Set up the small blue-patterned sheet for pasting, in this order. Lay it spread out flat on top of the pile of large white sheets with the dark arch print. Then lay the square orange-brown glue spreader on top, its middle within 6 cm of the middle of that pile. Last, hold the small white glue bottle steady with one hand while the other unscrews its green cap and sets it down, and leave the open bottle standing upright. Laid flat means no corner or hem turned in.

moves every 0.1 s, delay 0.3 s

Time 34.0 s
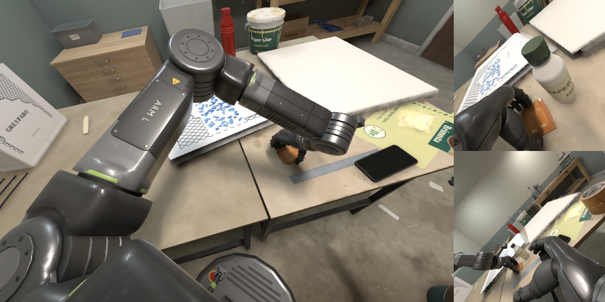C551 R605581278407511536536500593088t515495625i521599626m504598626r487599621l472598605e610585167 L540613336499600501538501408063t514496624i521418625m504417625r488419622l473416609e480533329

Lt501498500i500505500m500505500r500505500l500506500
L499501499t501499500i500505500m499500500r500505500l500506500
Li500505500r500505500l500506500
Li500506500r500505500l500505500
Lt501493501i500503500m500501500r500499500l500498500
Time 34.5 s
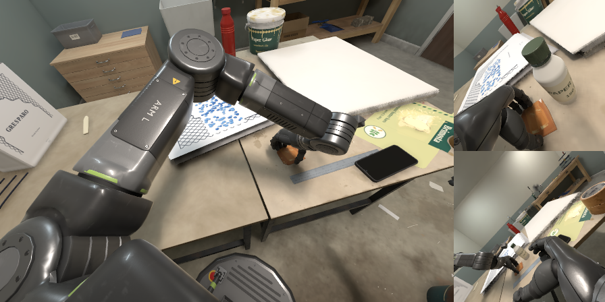C551 R605581278407511536536500593088t515495625i521599626m504598626r487599621l472598605e610585167 L540613336499600502538502408059t514496624i521424626m504421625r488427622l472425609e480533329

L499501499t501484500i500507499m501504500
Lt502475498i500512497m501506499
Lt502475497i500513497m500507498
hold
hold
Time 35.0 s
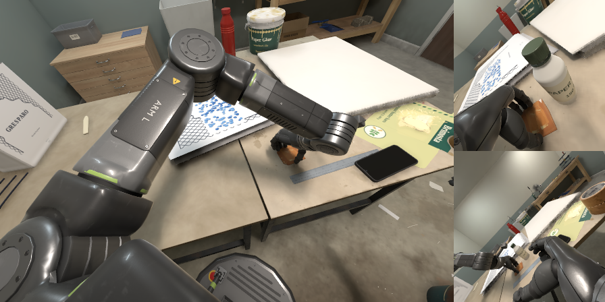C551 R605581278407511536536500593088t515495625i521599626m504598626r487599621l472598605e610585167 L540612336499600502538502408053t515492625i521425626m504421625r488429622l472427609e481533329

L499495500
L499491500
L499485500
L498480499
L499474499
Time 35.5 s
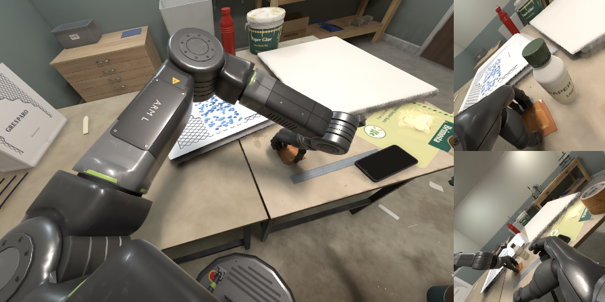C551 R605581278407511536536500593088t515495625i521599626m504598626r487599621l472598605e610585167 L540612336499600502538502408053t515491624i521424626m504421625r488429622l472426609e480533329

L499472500
L499473500
L499478500e496485497
L499487499
hold
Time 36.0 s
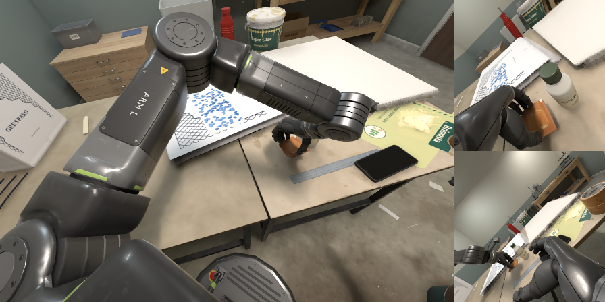C551 R605580278407511536536500593088t515495625i521599626m504598626r487599621l472598605e610584167 L540600336499600502538502408053t515491624i521424626m504421625r488429622l472426609e478527328

hold
hold
L497487502
L495474504
L493461506
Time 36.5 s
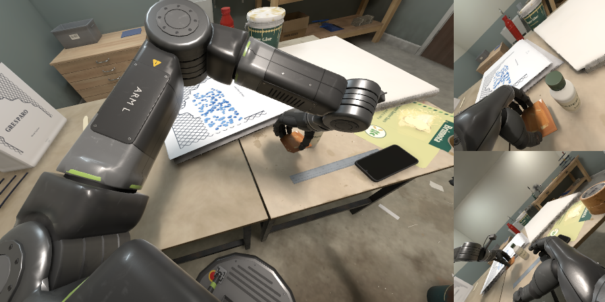C551 R604580278407511536536500593088t515495625i521599626m504598626r487599621l472598605e610584166 L540595336499600502538502408053t515491624i521424626m504421625r488429622l472426609e477523327

L492456507
L489453511500502500500e482476495
L485455515500503500500
L479461523500506500500
L473472530500509500500
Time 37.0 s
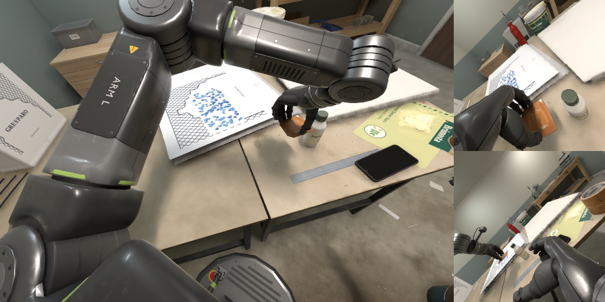C551 R604580278407511536536500593088t515495625i521599626m504598626r487599621l472598605e610584166 L538581338499600502538502408053t515491624i521424626m504421625r488429622l472426609e472516327

L468486536500511500500
L466497538500512500500
L466505539500513500500e457511506
L466509538500514500500e458511503
L466509537500514500500
